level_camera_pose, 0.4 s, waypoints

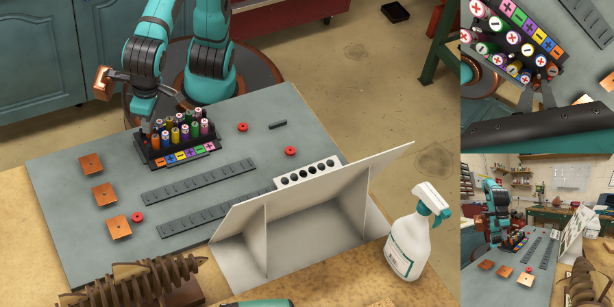R -138 1323 1185, 1 100 0, -22 0 -98, 18. Base. Camera 1411, 4 77 64, 100 -5 0
R465831546501600500478500402018 B500500500

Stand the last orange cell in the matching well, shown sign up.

R465830546500600500478500402033
